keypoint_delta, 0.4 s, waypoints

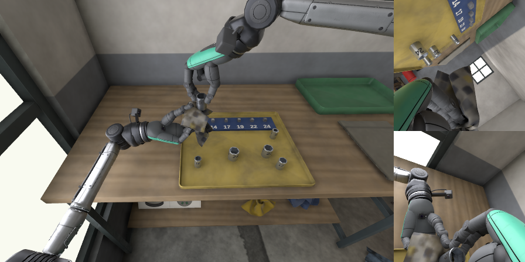R 11 251 378, 0 100 1, -86 -1 52, 18, tips 16 28 124, 24 61 125, 6 61 125, -10 43 56, -22 42 51. L -12 296 384, 67 -74 6, -74 -67 -7, 0, tips 13 -37 125, 19 -51 126, 3 -49 125, -12 -47 122, -28 -49 109. Base. Head -1 39. Camera 488, 0 70 71, 100 0 0

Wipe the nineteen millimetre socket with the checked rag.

R501503498487499525506499475t503524492i498486495m500490496r500500500l500500500 L502496512501500483501500479t503478492i501512496m501505498l500499500 B500500500 E500499
